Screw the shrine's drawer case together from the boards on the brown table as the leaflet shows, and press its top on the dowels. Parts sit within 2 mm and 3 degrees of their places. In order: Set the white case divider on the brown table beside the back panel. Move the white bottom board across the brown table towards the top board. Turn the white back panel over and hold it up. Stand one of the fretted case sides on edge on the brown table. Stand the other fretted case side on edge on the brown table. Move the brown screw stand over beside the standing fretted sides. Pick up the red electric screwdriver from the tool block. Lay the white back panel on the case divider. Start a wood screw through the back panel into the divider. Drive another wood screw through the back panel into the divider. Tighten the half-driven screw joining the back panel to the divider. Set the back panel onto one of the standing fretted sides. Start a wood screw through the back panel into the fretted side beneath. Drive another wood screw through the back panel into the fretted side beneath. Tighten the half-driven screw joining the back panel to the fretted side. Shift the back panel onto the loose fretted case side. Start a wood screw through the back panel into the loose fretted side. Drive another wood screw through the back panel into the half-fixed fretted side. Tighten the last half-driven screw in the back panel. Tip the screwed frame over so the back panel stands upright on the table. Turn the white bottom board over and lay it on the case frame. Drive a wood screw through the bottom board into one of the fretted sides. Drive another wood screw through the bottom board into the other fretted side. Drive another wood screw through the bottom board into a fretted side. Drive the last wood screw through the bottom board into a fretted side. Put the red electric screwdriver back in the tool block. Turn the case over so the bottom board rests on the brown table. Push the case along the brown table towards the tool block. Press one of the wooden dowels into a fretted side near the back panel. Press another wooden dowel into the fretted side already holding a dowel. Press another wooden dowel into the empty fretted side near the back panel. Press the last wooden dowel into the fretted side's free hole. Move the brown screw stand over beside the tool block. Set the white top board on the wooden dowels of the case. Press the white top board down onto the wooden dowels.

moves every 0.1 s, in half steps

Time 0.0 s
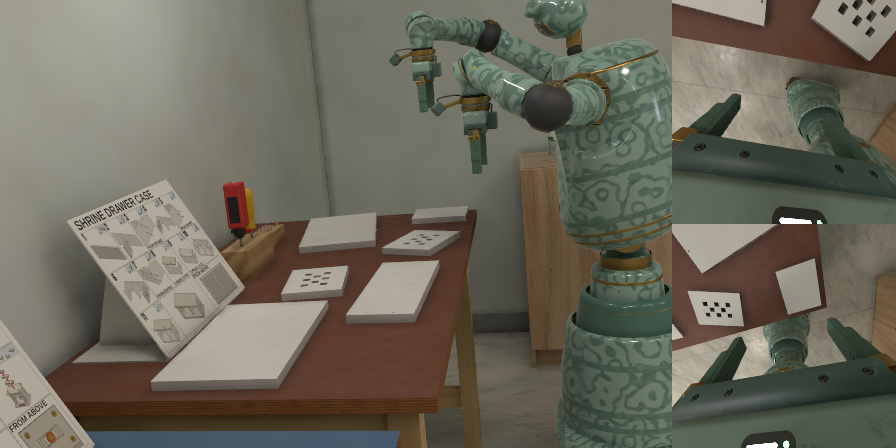C512 R558546806500600500526500597110e611501855 L574573699501600501526499597110e598537633

hold
B499502500
B495506501
R501498498 L501500498 B490512502
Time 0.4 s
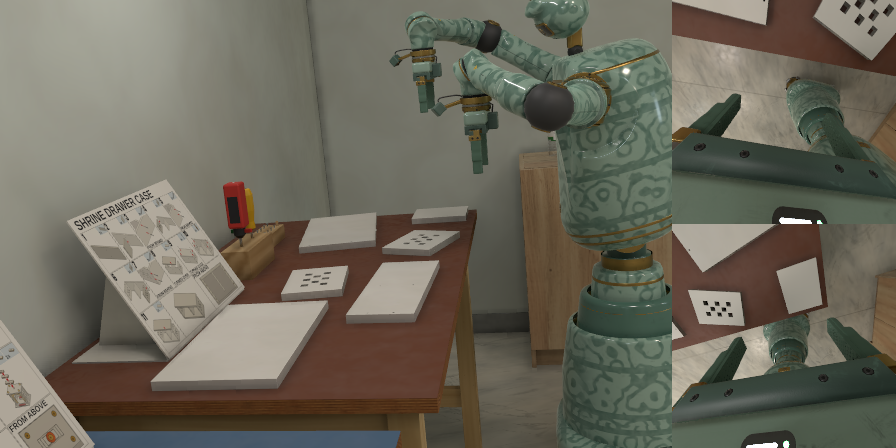C512 R559546804500600500526500597110e611501854 L575573698501600500526499597110e599537632

B485518503
B481523504
B477528506
B473532506
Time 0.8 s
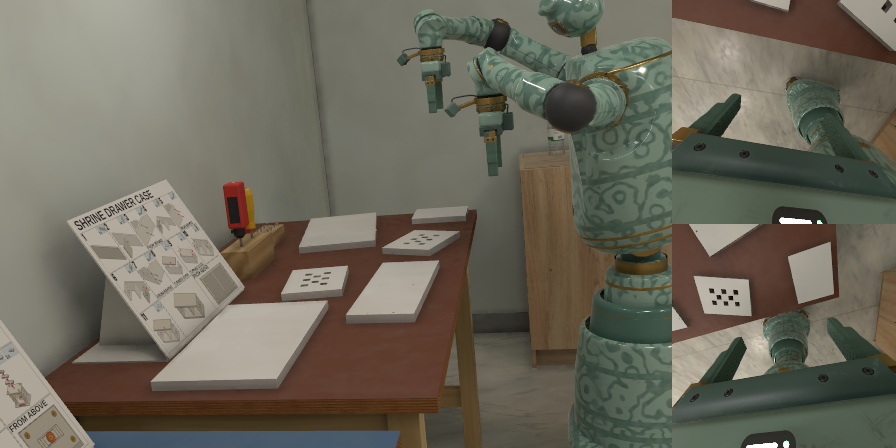C512 R563546792500600500525500597110e615501842 L580573686501600500525499597110e605537620

B471535506
B470536507
B469537507
B469537507
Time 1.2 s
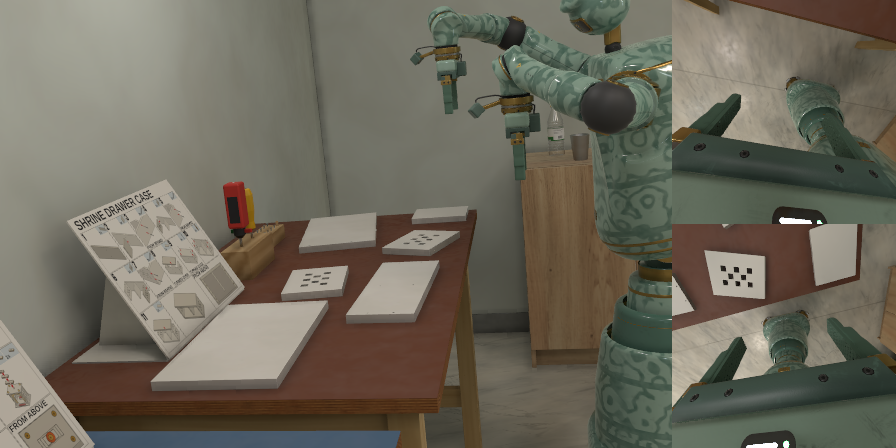C512 R572546770500600500523500597110e621501823 L591573664501600501523499597110e616537601

B471535506
B473532506
B476529505
B479525504
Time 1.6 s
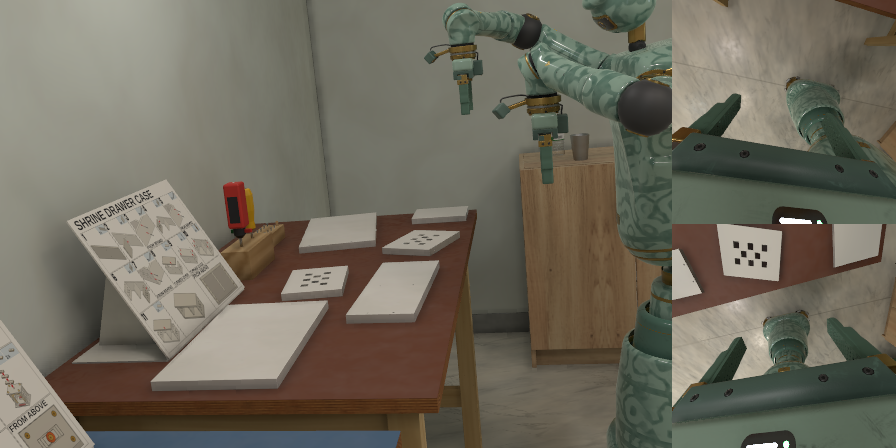C512 R579546752500600500521500598110e628501806 L600573646501600501521499598110e626537583

B484520504
B489514503
B494507501
hold
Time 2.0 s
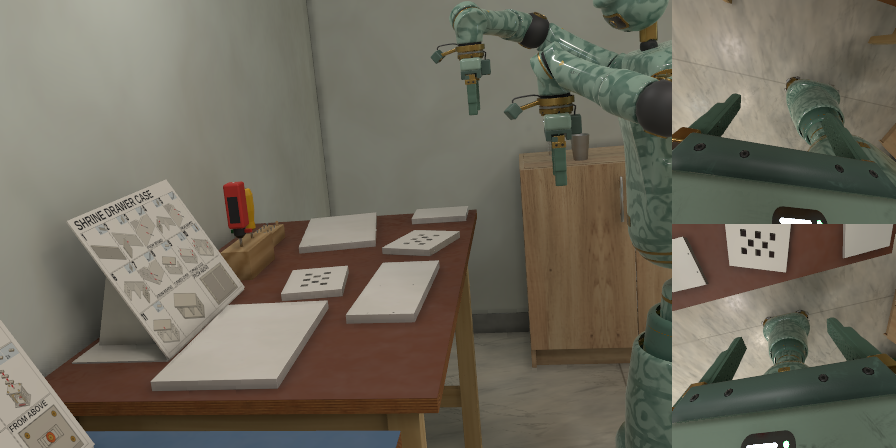C512 R581546745500600500520500598110e631501798 L603573640501600501520499598110e631537576

hold
hold
hold
hold
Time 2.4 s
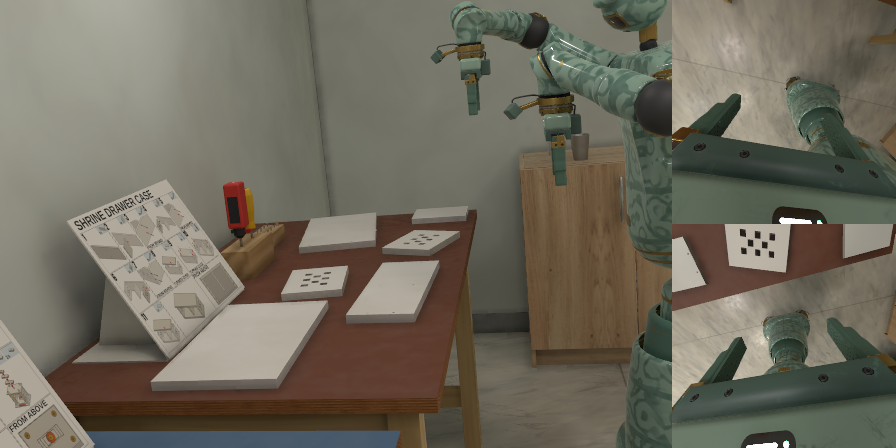C512 R581546746500600500520500598110e631501798 L603573640501600501520499598110e631537576

R501500498497500500500
R499502492493500499500
R500504482487500497500e499504502
R499504470480500496500e500502503
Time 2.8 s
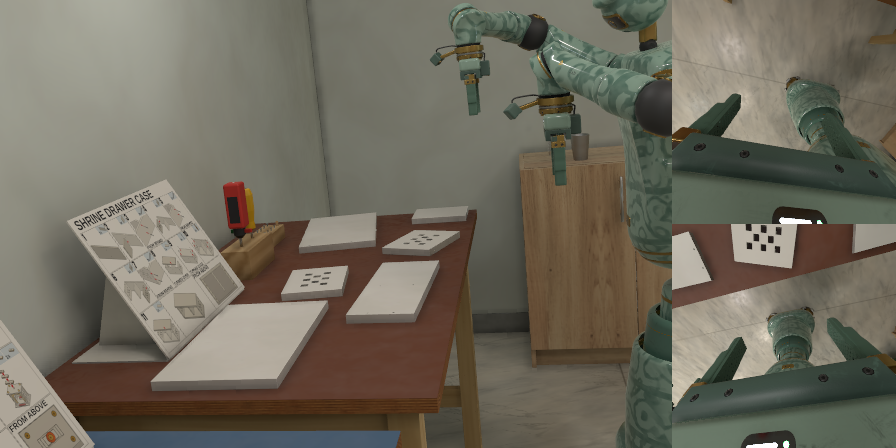C512 R581547743502600493520506598110e630502798 L603573640501600501520499598110e631537576

R497500461470502495500e500504506
R496498452461506493500e498512512
R493494444454510492500e497516513
R486482436447514492500e497516513
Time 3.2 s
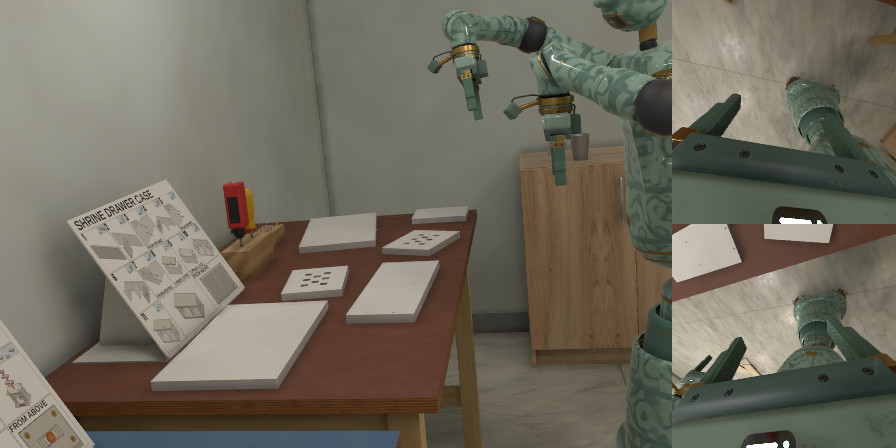C512 R580546732506593465526533591110e630503800 L603573640501600501520499598110e631537576

R480470431440518491500e496520515
R470456430434524488500e496522515
R459442437429532487500e497524519
R445428448428540483500e500526521
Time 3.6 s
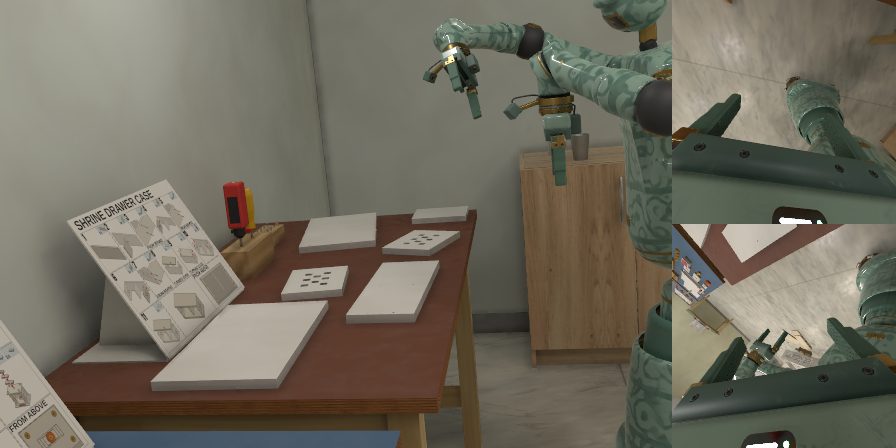C512 R573536718502566425546566560110e629507802 L603573640501600501520499598110e631537576

R430418465427546480500e500522518
R415416486427552478500e497526519
R403418509430556475500e499528520
R395426534432558471500e499524517
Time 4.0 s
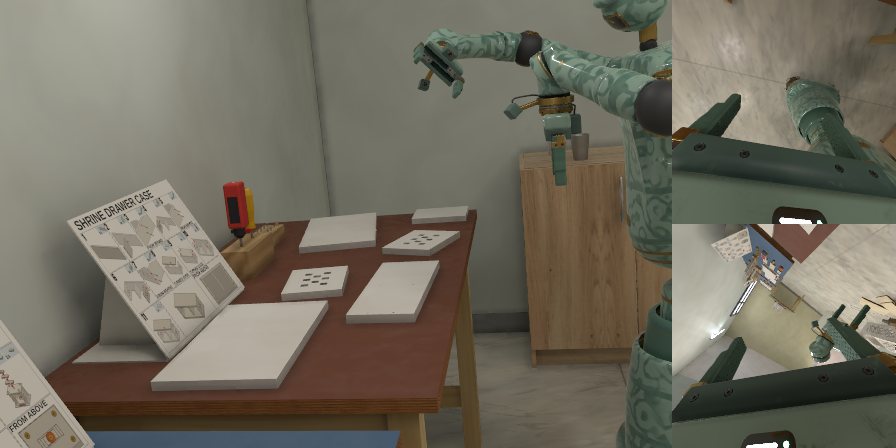C512 R554519716477524406570571501110e628512805 L603573640501600501520499598110e631537576

R394438554437558470500e499524517
R396454569441558468500e500526518
R402472582448554466500e501524514
R412488585453550468500e501518514
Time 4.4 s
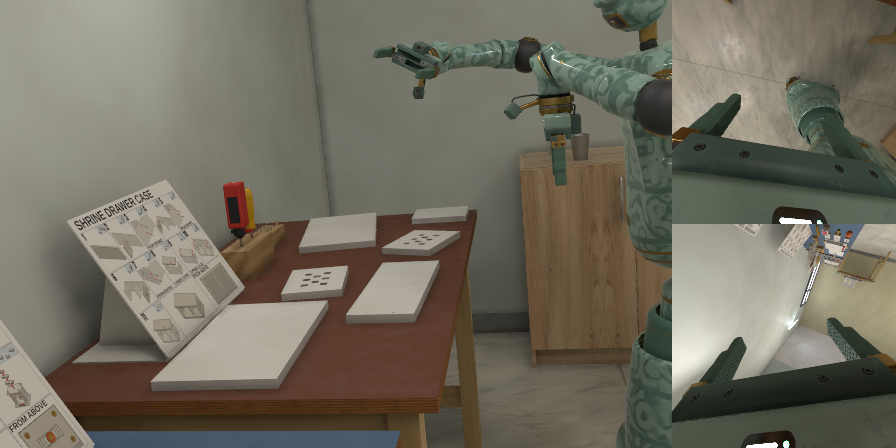C512 R533510731444498417575542449110e628516808 L603573640501600501520499598110e631537576

R424502583461544469500e498518512
R439510574466538472500e499516510
R452516566473532477500e502514510
R466512550480524483500
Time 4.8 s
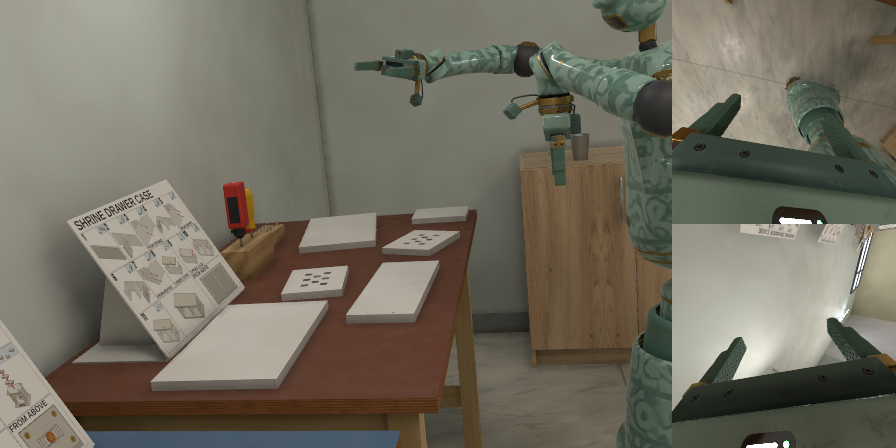C512 R520513746424493435564514424110e629519810 L603573640501600501520499598110e631537576

R480508533486516488500
R491504516
R498502506
hold
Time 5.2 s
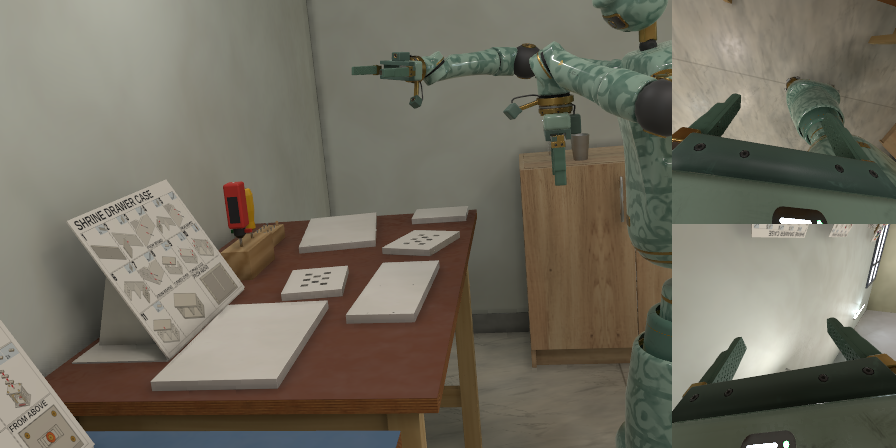C512 R518514749421494439561509421110e629521811 L603573640501600501520499598110e631537576

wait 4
R503498500
hold
hold
hold
R500498500498502499500
R498496506497504497500
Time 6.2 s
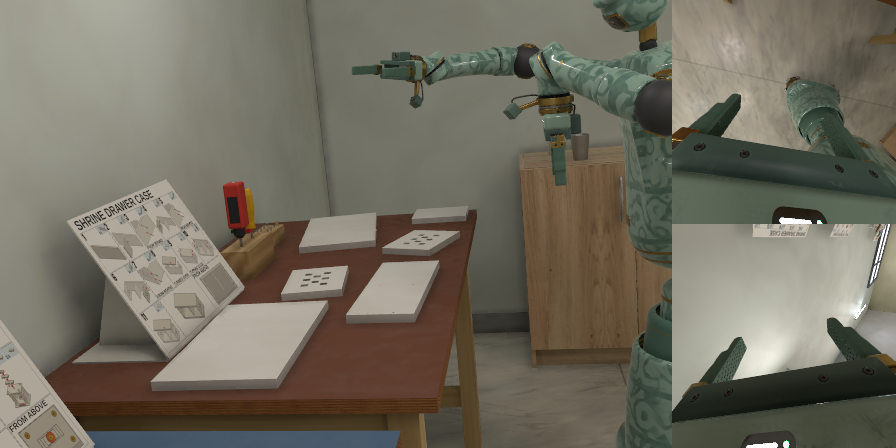C512 R518513749421494440560508420110e629521811 L603573640501600501520499598110e631537576

R493492515494510495500
R487488528489516491500
R482486540483524486500
R479486553478530479500
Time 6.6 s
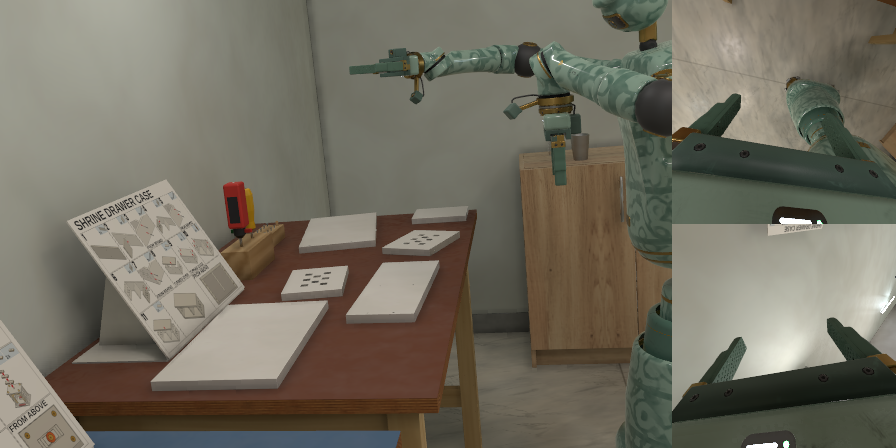C512 R516512754414495449551498414110e629520811 L603573640501600501520499598110e631537576

R479486561474536475500
R483492570471540473500e506490502
R491502576468544467500e506498505
R501514579467546462500e506490502
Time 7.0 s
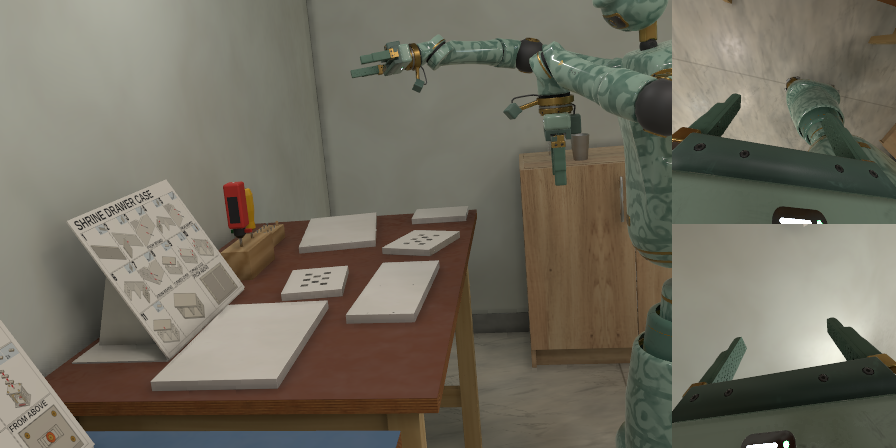C512 R512511771403509479518467407110e631517811 L603573640501600501520499598110e631537576

R515522575467548459500e509486502
R528528569468546457500e509486502
R541540563468546454500e509488502
R549582573463548445500e505498504
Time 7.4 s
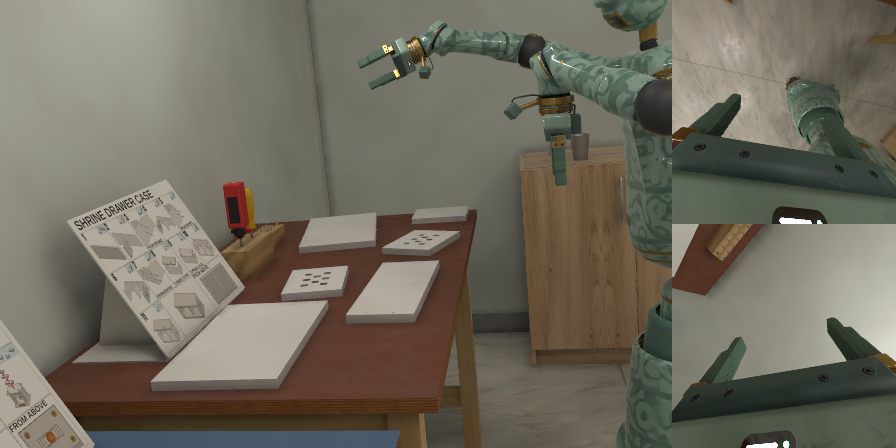C512 R517517783406534502480449416110e633514812 L603573640501600501520499598110e631537576

R554672601447558429500e497536516
R570762625434570417500e491578526
R596796621433576415500e493596530
R622768598444574418500e499594526
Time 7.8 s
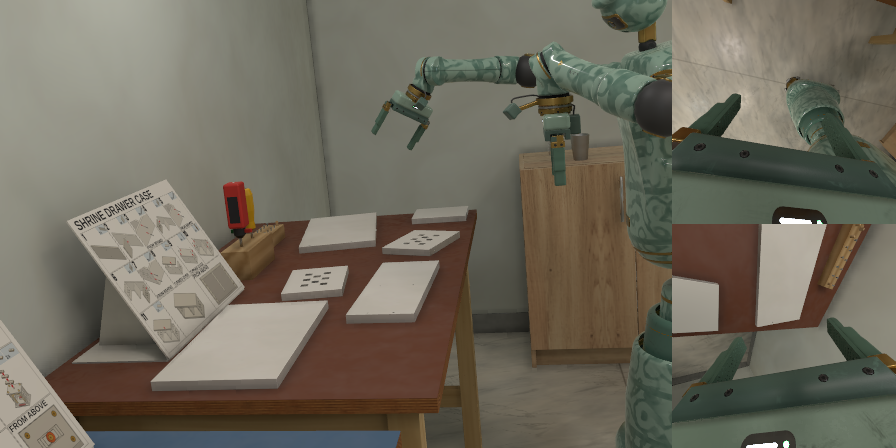C512 R534571809450586513415455472110e632527817 L603573641501600501520499598110e631537576

R632718570457568427500e504582520
R626670549467558437500e508568515
R606626535477544449500e509554511
R583586523484532463500e506540508
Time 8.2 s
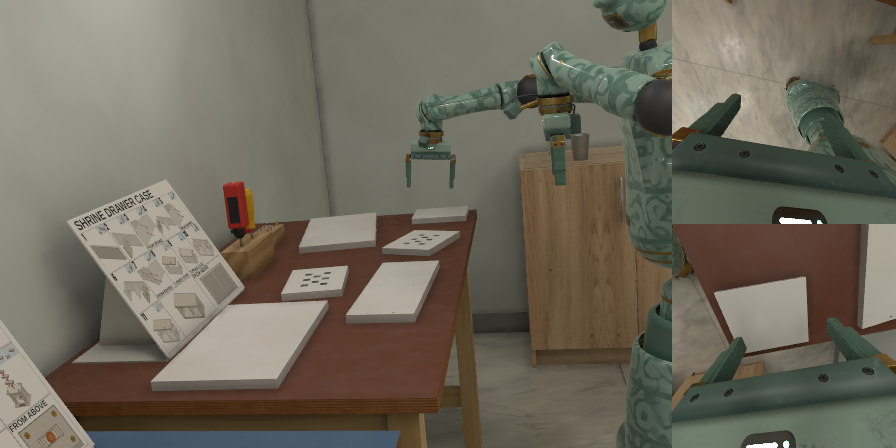C512 R558604819492600503401492514110e634542822 L603573641501600501520499598110e631537576

R553550511491520477500
R524522502496508489500
hold
hold
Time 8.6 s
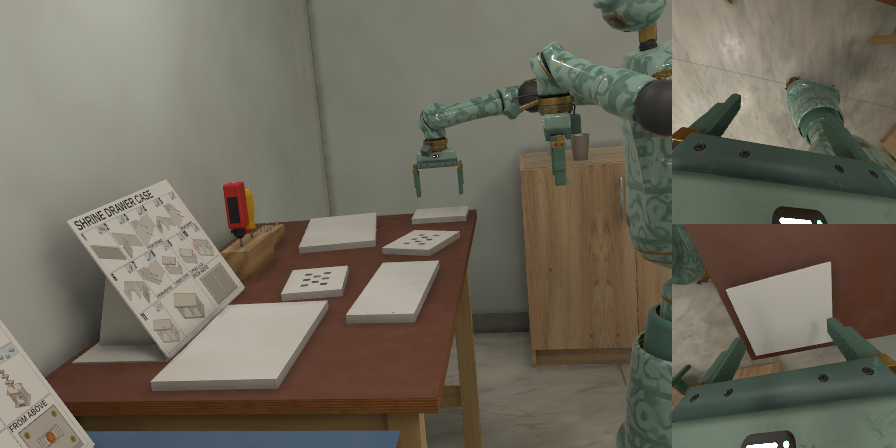C512 R562608820500600500402500520110e635545822 L603573640501600501520499598110e631537576

R502498501
R502498501500500500490
hold
R500500500
R500500503
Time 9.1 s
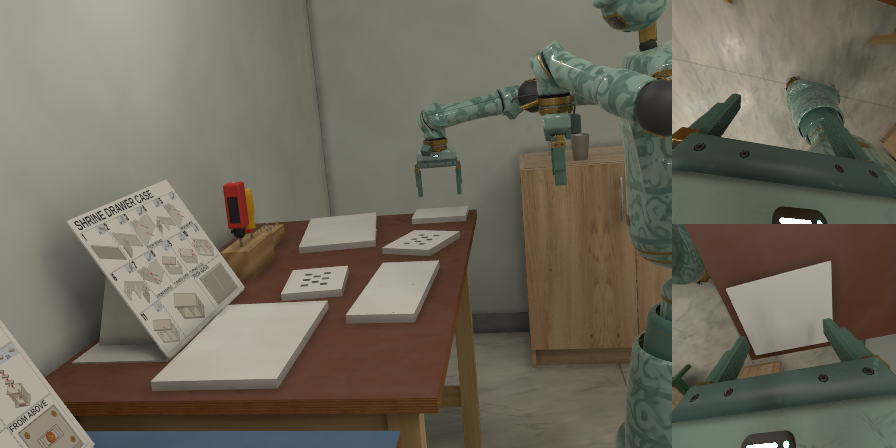C512 R563608820500600500402500520100e635545822 L603573640501600501520499598110e631537576

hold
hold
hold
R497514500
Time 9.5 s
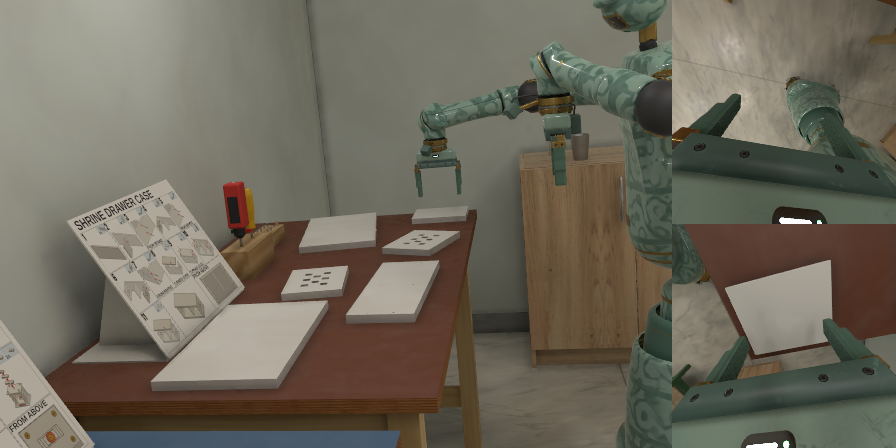C512 R562609820500600500402500520100e635545822 L603573640501600501520499598110e631537576

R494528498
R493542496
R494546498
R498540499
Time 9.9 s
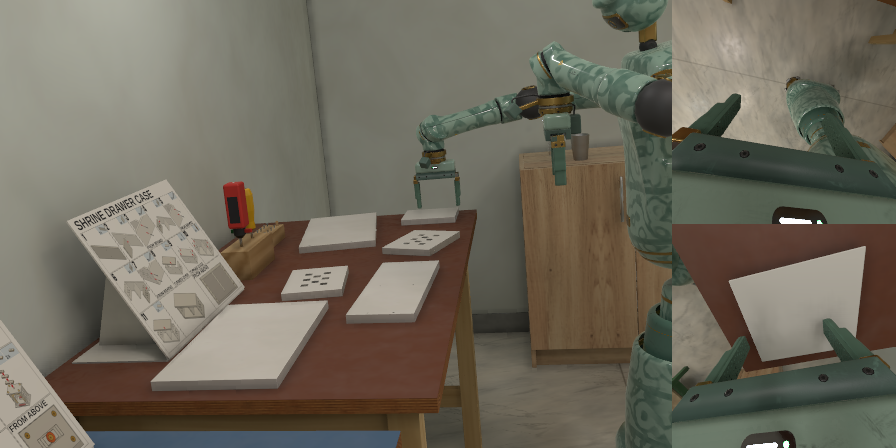C512 R561618820500600500402500520100e633550820 L603573640501600501520499598110e631537576

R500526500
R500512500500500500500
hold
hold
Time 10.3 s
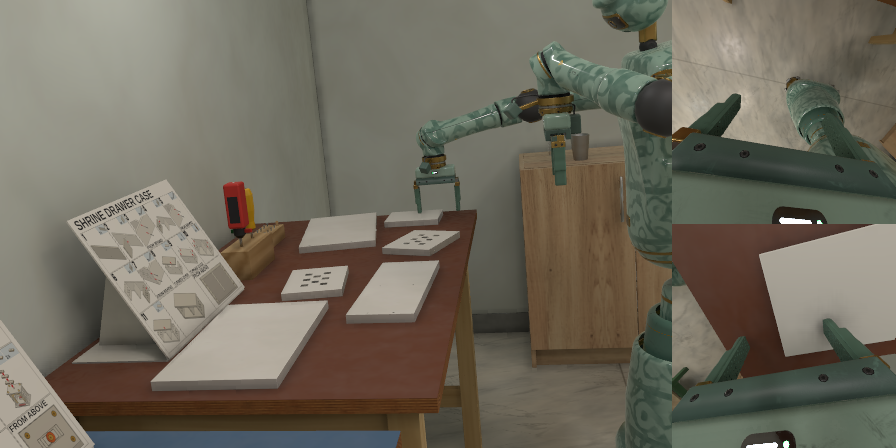C512 R561620820500600500402500520100e632552819 L603573640501600501520499598110e631537576

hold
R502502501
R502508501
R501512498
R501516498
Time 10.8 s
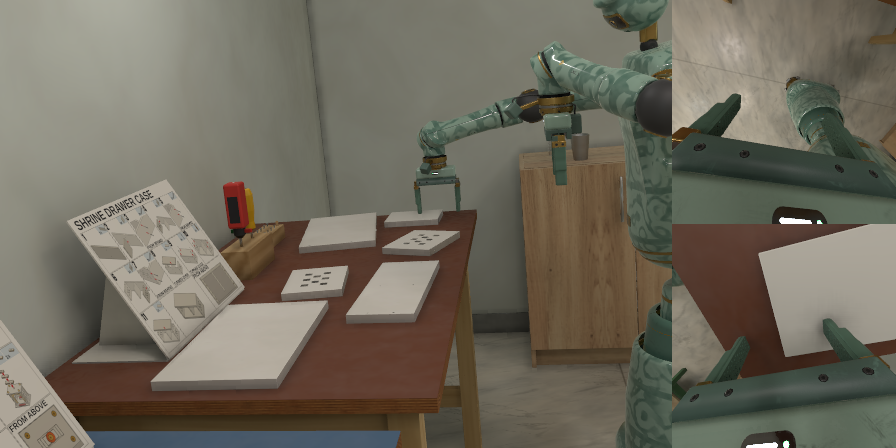C512 R561621820499600500402499520100e632552819 L603573640501600501520499598110e631537576

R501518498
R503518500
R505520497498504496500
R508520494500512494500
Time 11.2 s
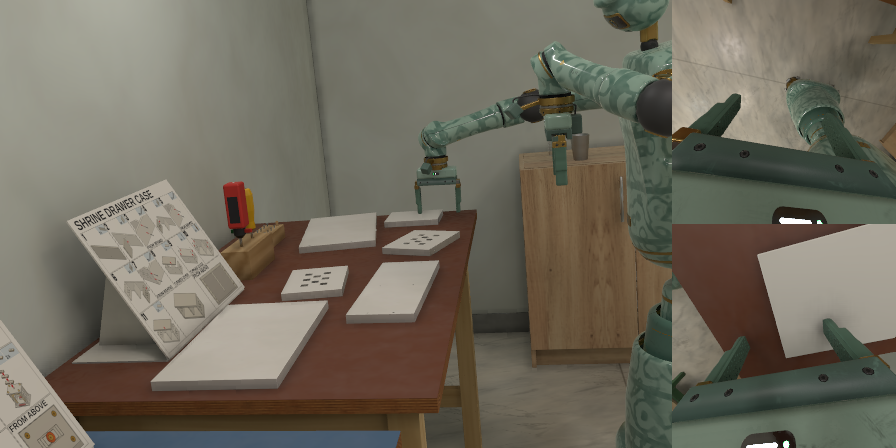C512 R561621819497600500403497523100e633552820 L603573640501600501520499598110e631537576

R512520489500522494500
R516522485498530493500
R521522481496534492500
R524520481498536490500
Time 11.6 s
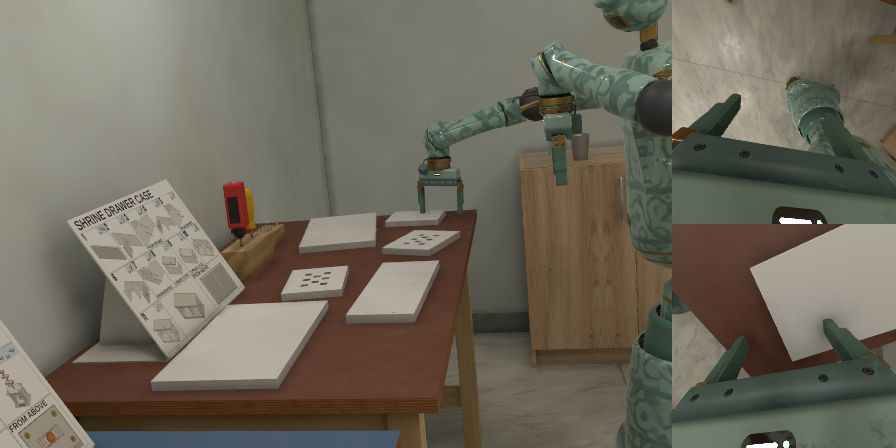C512 R562621816496600501410496543101e635552822 L603573640501600501520499598110e631537576

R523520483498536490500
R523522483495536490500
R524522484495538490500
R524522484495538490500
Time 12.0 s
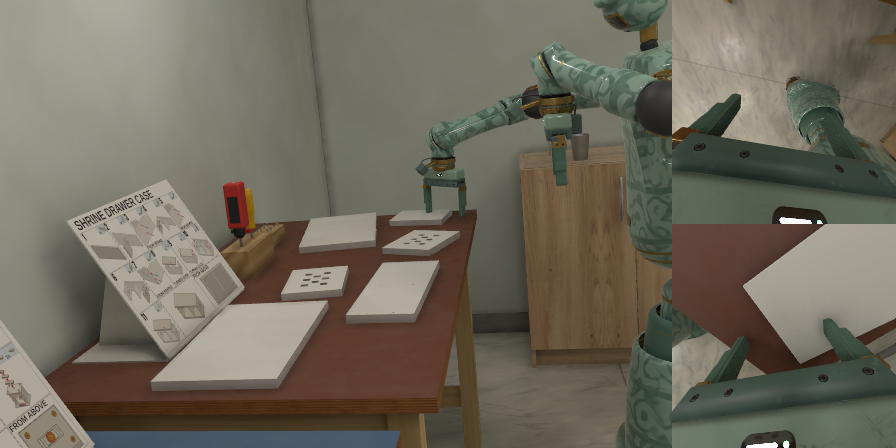C512 R565621813496600502424496565101e636550823 L603573640501600501520499598110e631537576

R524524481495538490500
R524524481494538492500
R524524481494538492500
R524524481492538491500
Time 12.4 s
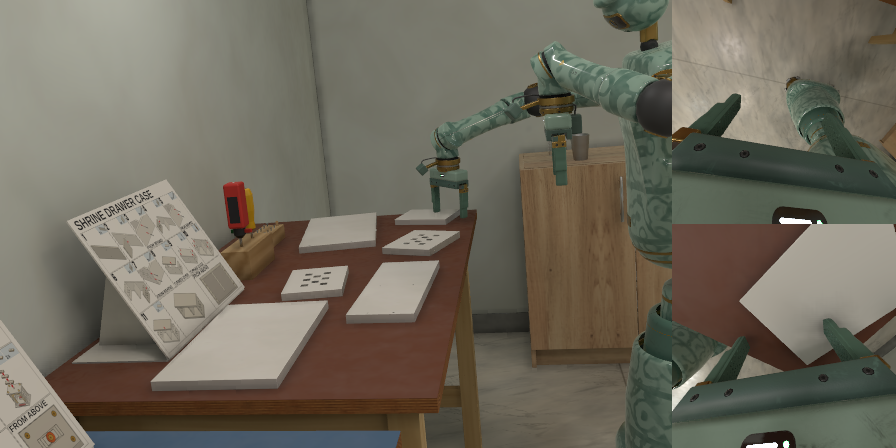C512 R568621809496600503444495583101e638549825 L603573640501600501520499598110e631537576

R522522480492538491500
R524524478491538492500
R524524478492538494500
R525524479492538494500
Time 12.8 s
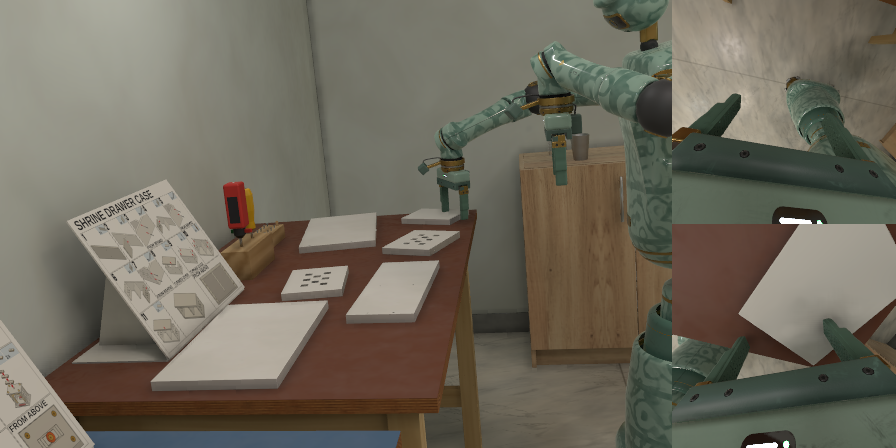C512 R570621806497600504465495593101e639548825 L603573640501600501520499598110e631537576

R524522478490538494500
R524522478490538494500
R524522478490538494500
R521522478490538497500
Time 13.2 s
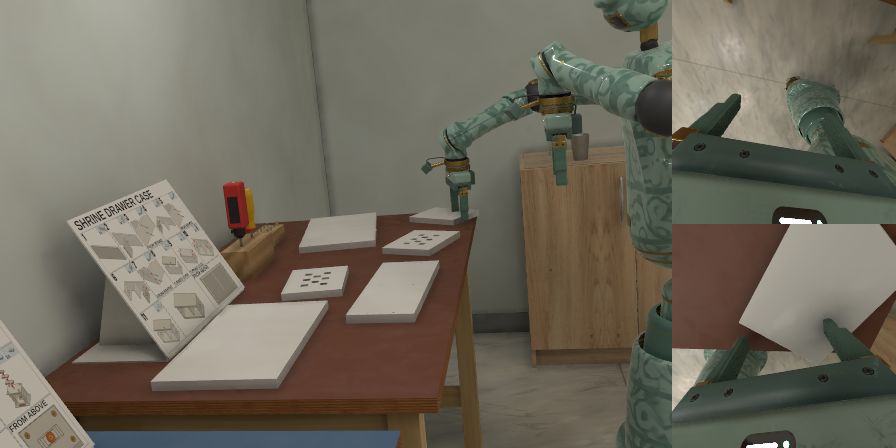C512 R574621802498600504494496600100e639546826 L603573640501600501520499598110e631537576

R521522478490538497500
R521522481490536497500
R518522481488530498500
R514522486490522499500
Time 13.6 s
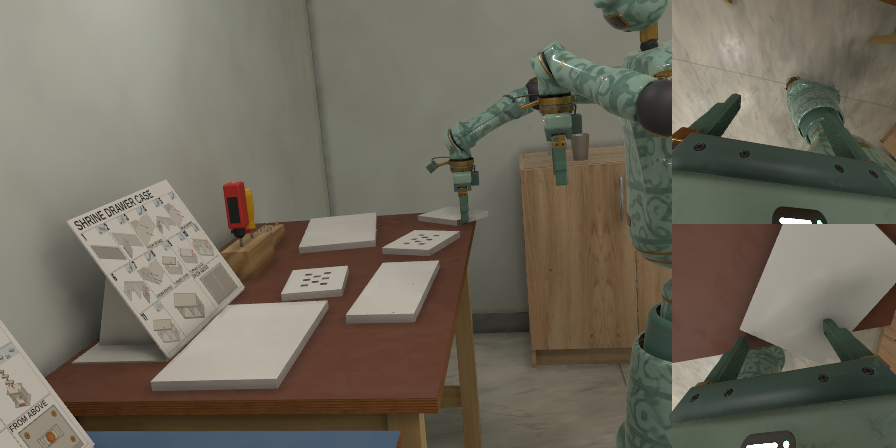C512 R577621799499600504516496599100e639545826 L603573640501600501520499598110e631537576

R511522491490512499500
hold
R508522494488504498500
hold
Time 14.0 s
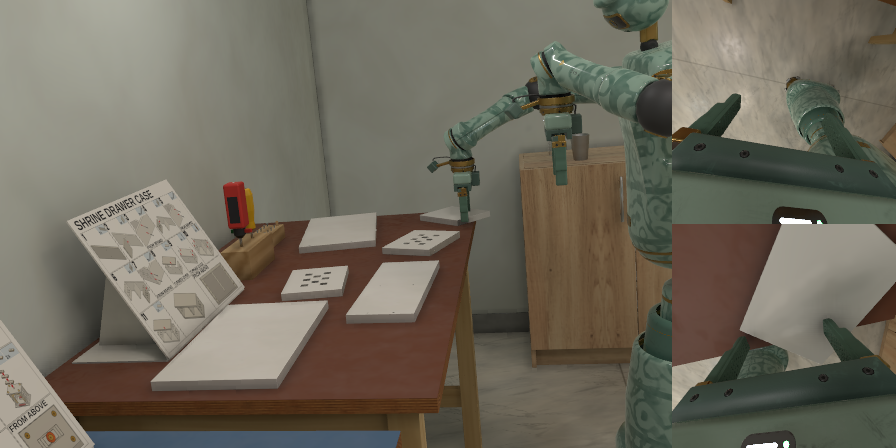C512 R577621799500600504520496598100e639545826 L603573640501600501520499598110e631537576

hold
R508522494
R514522493
R523522491
R533522492
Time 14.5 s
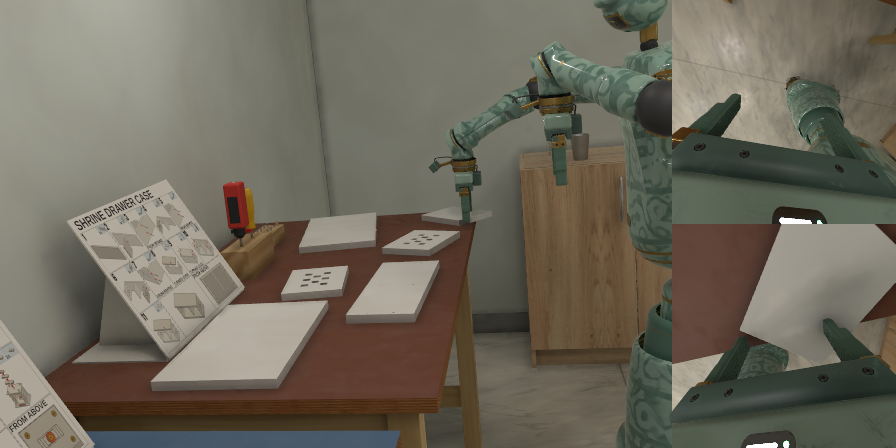C512 R579621798500600504520496598100e640544827 L603573640501600501520499598110e631537576

R540520490
R543522489
R537522490
R528520492
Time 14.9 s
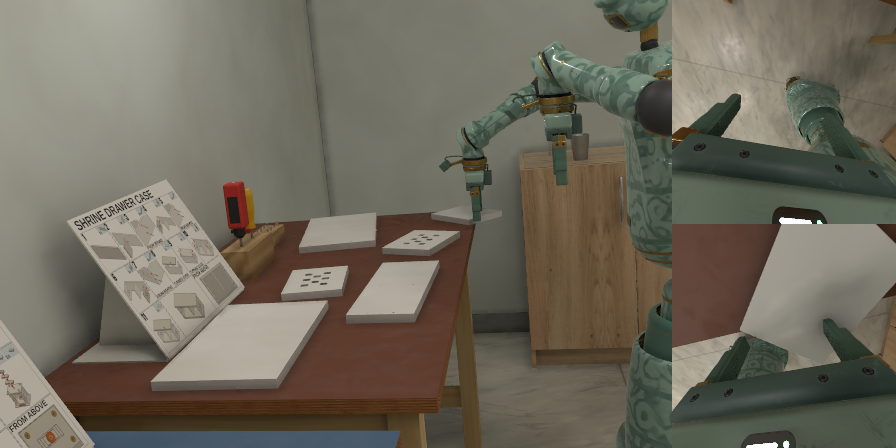C512 R586621796499600504520496598100e645544830 L603573640501600501520499598110e631537576

R518520494
hold
hold
hold
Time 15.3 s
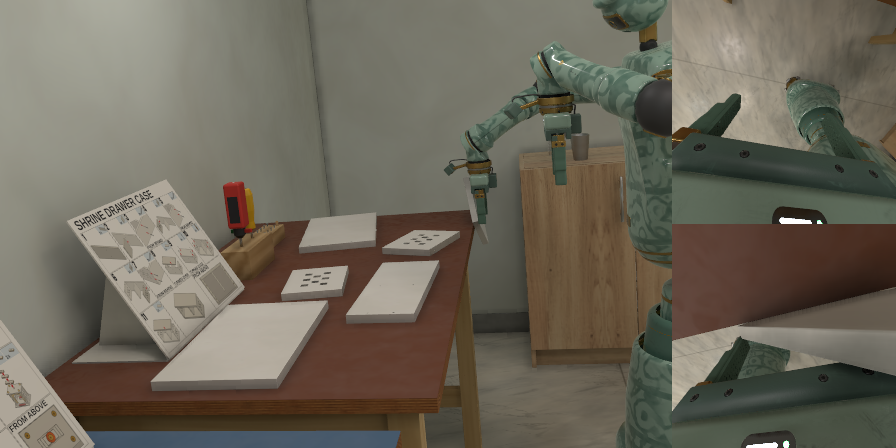C512 R589624796501600501521499598100e647545831 L603573640501600501520499598110e631537576

hold
hold
hold
hold
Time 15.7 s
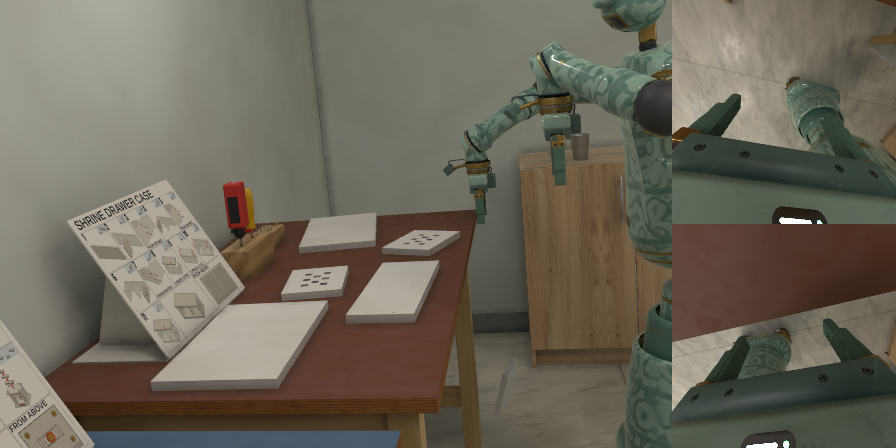C512 R588624796500600500521500598100e647545831 L603573640501600501520499598110e631537576

hold
hold
hold
hold
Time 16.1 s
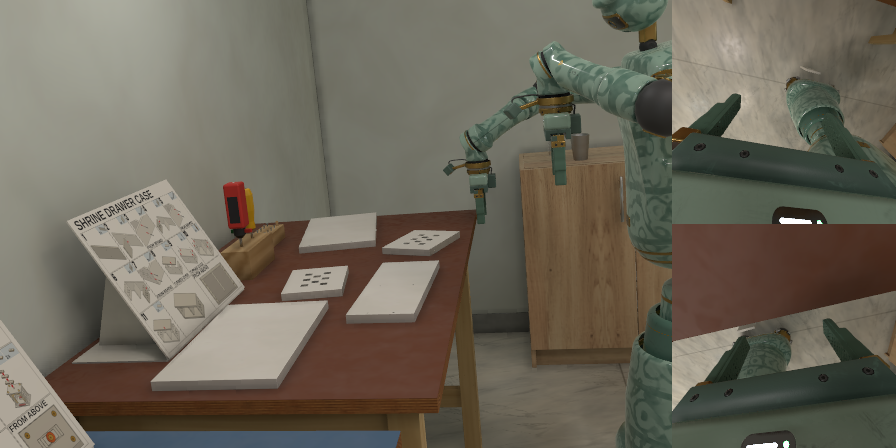C512 R588624796500600500520500598100e647545831 L603573640501600501520499598110e631537576

R503504500
R508510499
R518514497
R525514495
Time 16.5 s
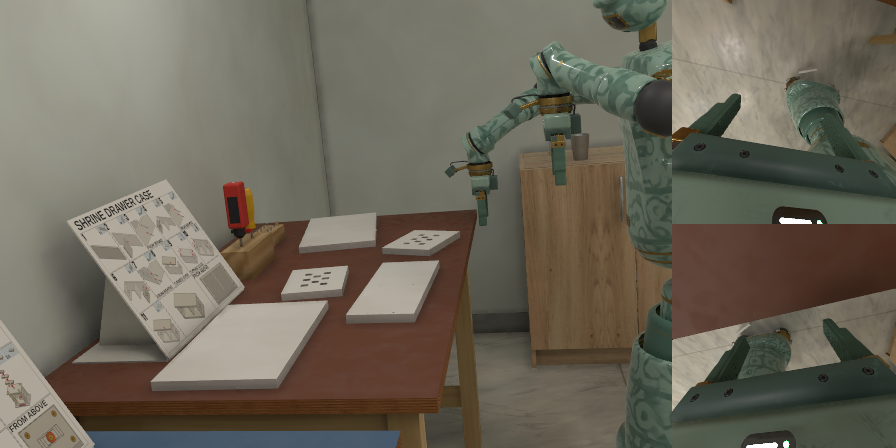C512 R589625796500600500520500598100e648546832 L603573640501600501520499598110e631537576

R529512493
R531512492
R526514494
R518514497
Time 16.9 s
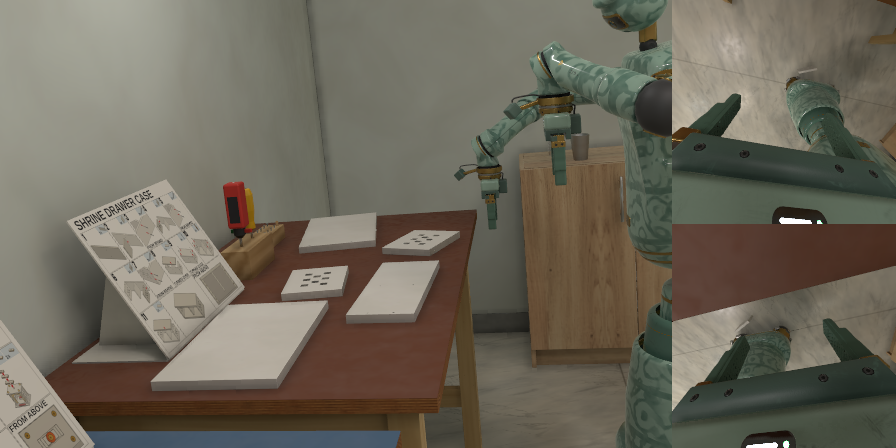C512 R596629794500600500520500598100e651547834 L603573640501600501520499598110e631537576

R510510498
hold
hold
hold
R506504500
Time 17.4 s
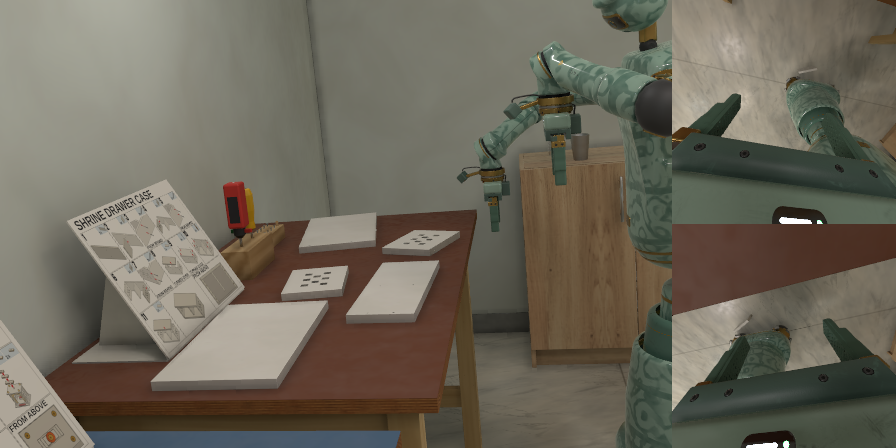C512 R597630794500600500521500598100e651548834 L603573640501600501520499598110e631537576

R511510499
R521512497
R528512495
R529514493
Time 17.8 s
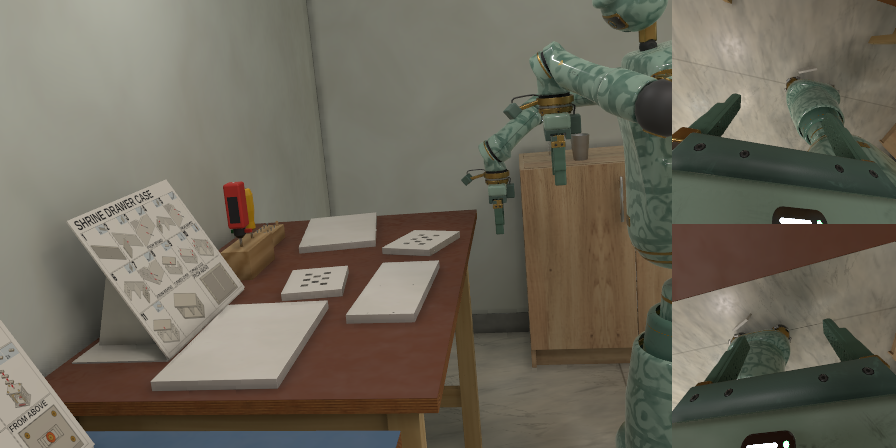C512 R601632793500600500520500598100e653549835 L603573640501600501520499598110e631537576

R522514495
R513510498
hold
hold
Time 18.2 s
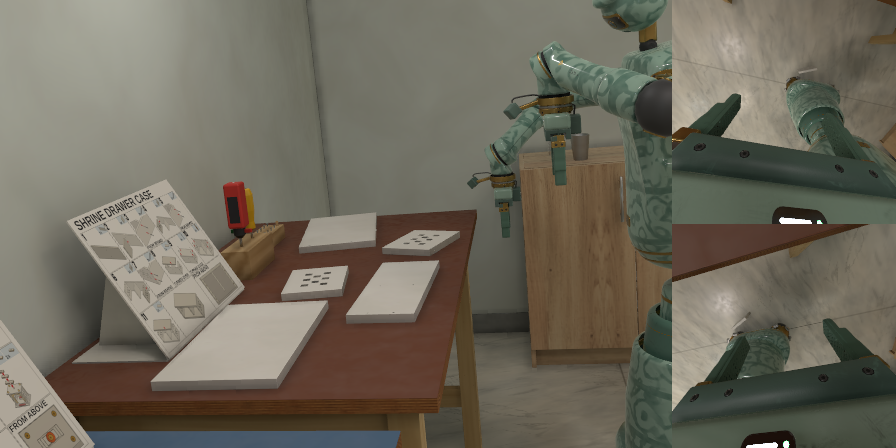C512 R604635793500600500520500598100e654550835 L603573640501600501520499598110e631537576

hold
R500504500
R496510502
R490512502
R485512503
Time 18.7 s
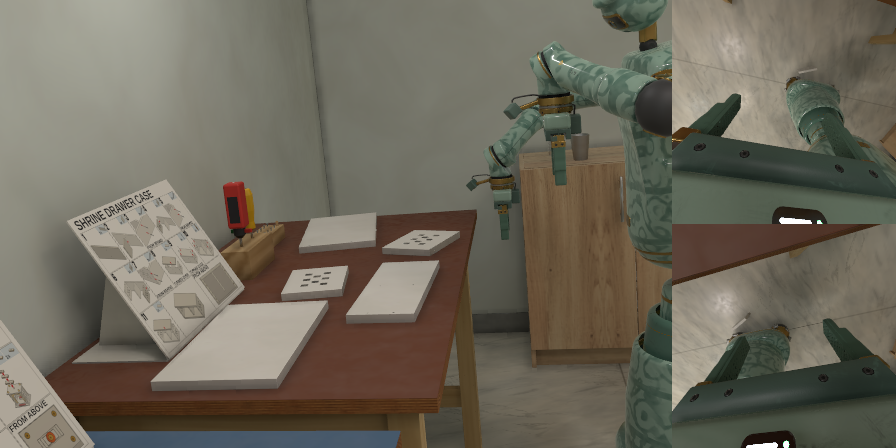C512 R602636793500600500521500598100e653551835 L603573640501600501520499598110e631537576

R485514503
R487514502
R494508500
hold
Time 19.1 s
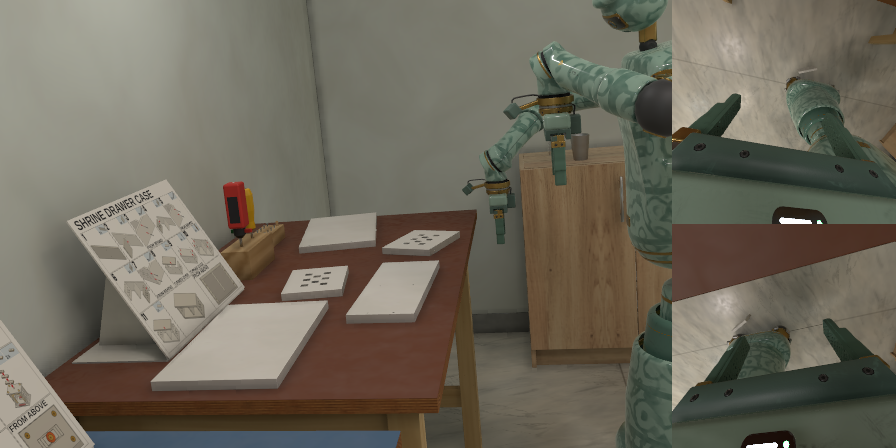C512 R600639793500600499521501598100e651552834 L603573640501600501520499598110e631537576

hold
L495514493500502500500
L489532482500506500500
R500500500 L479560469500512500500
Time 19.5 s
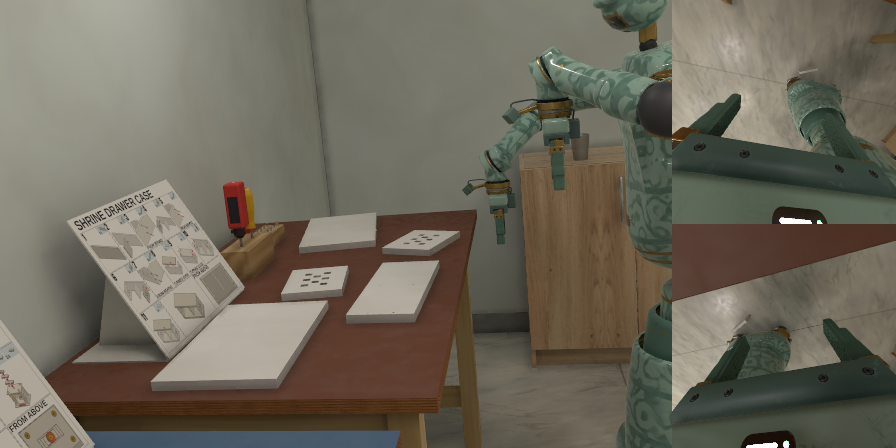C512 R600639793500600499521501598100e651552834 L602577639501600500522499597110e633538575

L470582458500516500500
L465596452500518500500
L468602452502520501500
L480608462500522503500
